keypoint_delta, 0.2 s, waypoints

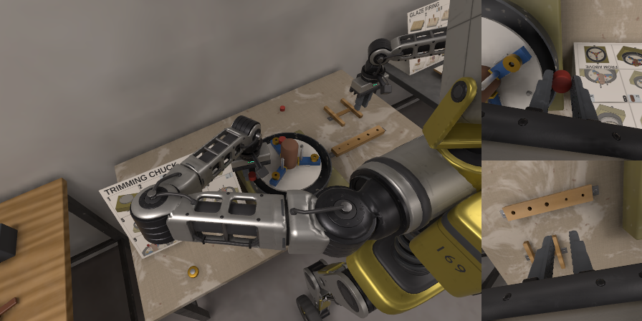R 365 673 707, 0 100 0, -90 0 -43, 22. L -43 666 428, -1 100 0, -98 -1 -18, 25. Base. Camera 895, -10 80 59, 99 12 0

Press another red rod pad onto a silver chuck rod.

R500500500 L537475526511500510492500492 B500500500
